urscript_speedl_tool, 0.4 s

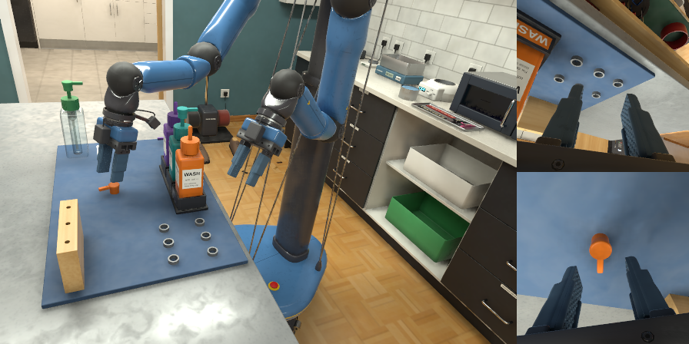R -302 462 734, -16 97 -20, 78 0 -63, 48. L 12 404 680, -35 82 -46, 79 0 -61, 42. Base. Camera 532, 6 50 87, 99 -12 0

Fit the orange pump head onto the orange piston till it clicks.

speedl(in_tool([0.003, 0.000, 0.009, 0.00, -0.01, -0.02]), a=5) # right
rq_move(126) # right
speedl(in_tool([0.000, 0.000, 0.002, 0.00, 0.00, 0.00]), a=5) # left
rq_move(140) # left
set_base([0.000, 0.000, 0.000])
